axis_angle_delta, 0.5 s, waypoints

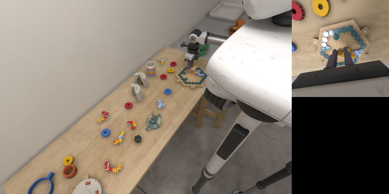R 583 -307 940, 0 1 -100, 15 -99 -1, 21. Base. Camera 107 476 1662, 52 -40 -75, -68 -72 -9

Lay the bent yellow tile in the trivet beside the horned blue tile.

position: 0.2 -3.6 -3.0; rotation: -0.49 -0.20 -0.85 0.8; gripper: 1.2
base: 0.0 0.0 0.0
